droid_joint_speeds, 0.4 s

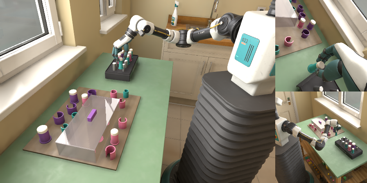R joints 13 61 108 60 -74 9, 480 -449 169, 0 1 -100, 99 13 0, 16, tips 15 32 124, 24 62 125, 7 63 125, -10 42 56, -22 42 51. Torso joints 378. Base. Camera 673 548 616, -24 -80 -55, -96 26 5

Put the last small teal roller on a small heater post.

[0.29, 0.13, -0.75, 0.38, 0.04, -0.70, 0.99, 0.000, 0.000, 0.000, 0.000, 0.000, 0.000, 0.000, 0.000, 0.000, 0.000, 0.000, 0.000, 0.000, 0.000, 0.000, 0.000, 0.000, 0.000, 0.000]
